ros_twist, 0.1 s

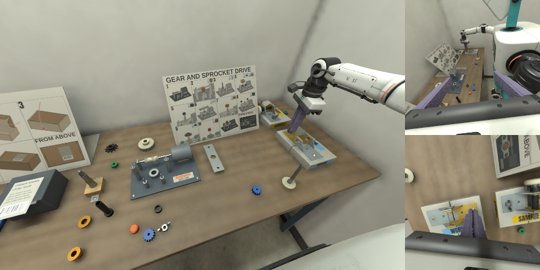R 509 -555 926, -1 0 -100, 94 -34 -1, 3. L 222 280 1245, 22 -86 -45, -97 -24 -2, 128. Base. Head -17 43. Camera 148 -25 1360, 69 -22 -69, -30 -95 0

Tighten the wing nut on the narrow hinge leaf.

right_twist: {linear: {x: -0.002, y: -0.004, z: -0.001}, angular: {x: -0.03, y: 0.03, z: -2.13}}
right_gripper: {position: 0.000}
left_twist: {linear: {x: 0.000, y: 0.000, z: 0.000}, angular: {x: 0.00, y: 0.00, z: 0.00}}
left_gripper: {position: 0.128}
cmd_vel: {linear: {x: 0.000, y: 0.000}, angular: {z: 0.00}}
head: {pan: 0.00, tilt: 0.00}
